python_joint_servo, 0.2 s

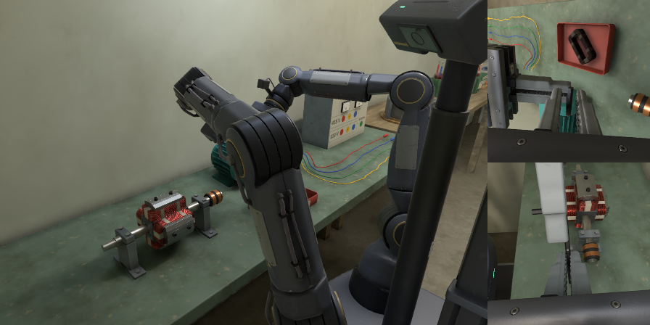R joints -32 14 -19 83 31 75 95, 448 -33 251, 7 73 -68, 100 -1 9, 4. L joints -40 16 -21 77 27 78 13, 438 1 274, 5 -69 -73, 7 73 -68, 16. Torso joints 317. Base. Camera -178 607 599, 65 -64 -41, -70 -71 1
right.servo_j([-0.556, 0.241, -0.329, 1.452, 0.539, 1.301, 1.662])
right.gripper.move(0.004)
left.servo_j([-0.697, 0.280, -0.366, 1.349, 0.473, 1.356, 0.232])
left.gripper.move(0.016)
torso.move(0.317)
base.move(0.000, 0.000, 0.000)

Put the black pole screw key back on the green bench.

right.gripper.move(0.000)
left.servo_j([-0.683, 0.269, -0.369, 1.310, 0.469, 1.407, 0.238])
